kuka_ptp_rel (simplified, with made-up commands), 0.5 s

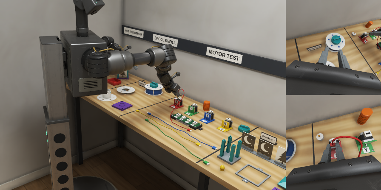R joints 93 -7 -125 73 -38 -24 -28, 676 61 892, 63 21 -75, 32 -95 1, 16. L joints 12 65 1 128 -66 -29 -80, 508 406 992, 74 -20 -65, -26 -97 0, 30. Torso joints 750. Base. Camera -230 -1497 1615, 36 85 -38, 93 -38 3

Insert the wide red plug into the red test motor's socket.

R: PTP_REL {A1 -0.53, A2 -0.41, A3 0.36, A4 -2.25, A5 0.19, A6 1.08, A7 -1.35}
R: GRIP(0.0)
L: PTP_REL {A1 0.14, A2 0.07, A3 -0.04, A4 -0.01, A5 -0.07, A6 0.08, A7 0.11}
